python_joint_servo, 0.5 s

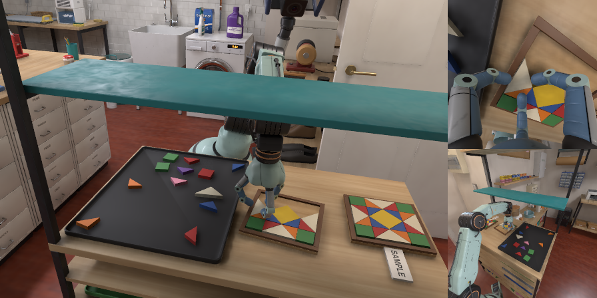R joints 49 24 71 10 78 -74, 394 -398 23, -2 2 -100, 92 40 -1, 36, tips 0 -28 133, 22 12 132, -22 12 132. Torso joints 50. Base. Camera 776 -973 547, -59 66 -47, 73 69 4
arm.servo_j([0.856, 0.415, 1.238, 0.181, 1.364, -1.298])
arm.gripper.move(0.036)
arm.move_thumb(0.000, -0.028, 0.133)
arm.move_index(0.022, 0.012, 0.132)
arm.move_middle(-0.022, 0.012, 0.132)
torso.move(0.050)
base.move(0.000, 0.000, 0.000)

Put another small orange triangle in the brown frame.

arm.servo_j([0.864, 0.410, 1.223, 0.181, 1.384, -1.302])
arm.gripper.move(0.038)
arm.move_index(0.023, 0.013, 0.132)
arm.move_middle(-0.023, 0.013, 0.132)
